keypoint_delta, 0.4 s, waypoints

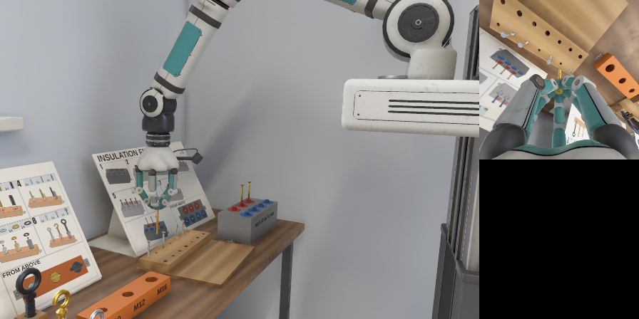R -198 274 982, -1 100 0, -65 0 -76, 1, tips 0 -8 144, 7 -3 144, 5 6 144, -5 7 143, -8 -2 144. Base. Camera 432, 0 15 99, 100 -3 0

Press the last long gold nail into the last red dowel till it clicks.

R546472559499500496505500503t500509494i486505490m490486488r508487490l517505488 B500500500
